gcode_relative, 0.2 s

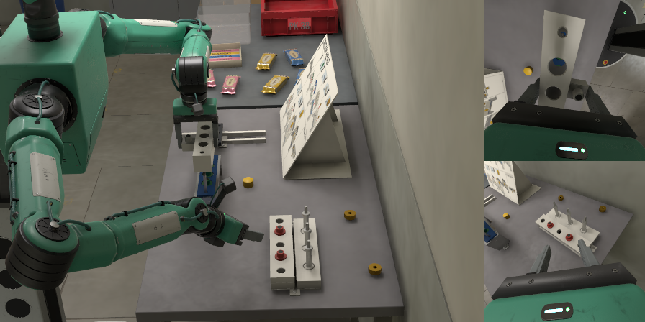R 494 -238 159, 56 57 -60, 72 -70 0, 56. L 359 162 165, -1 0 -100, -100 1 1, 83. Base. Camera 558 -1699 1195, -4 86 -51, 100 2 -5

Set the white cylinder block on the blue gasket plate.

T2 G91 G1 X0.2 Y0.1 Z-6.6 A-0.4 B-0.1 C-0.1 S72.7
